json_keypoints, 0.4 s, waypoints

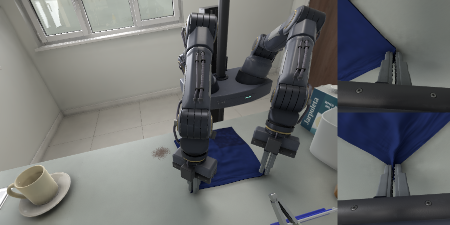R 608 -378 15, 8 -8 -99, 72 70 0, 3. L 611 -153 17, 24 -29 -93, 73 69 -3, 4. Camera 903 -454 497, -82 10 -56, 20 97 -12
{"right": {"points": [598.7, -368.8, 134.2, 599.6, -386.4, 14.9, 616.3, -370.2, 15.0]}, "left": {"points": [581.8, -117.7, 127.7, 619.2, -144.8, 16.3, 602.1, -161.0, 16.9]}}

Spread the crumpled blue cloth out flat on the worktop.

{"right": {"points": [596.0, -369.5, 134.0, 598.3, -385.8, 14.7, 612.7, -371.6, 14.7]}, "left": {"points": [579.8, -118.2, 127.8, 616.3, -145.7, 16.4, 601.2, -159.8, 16.8]}}
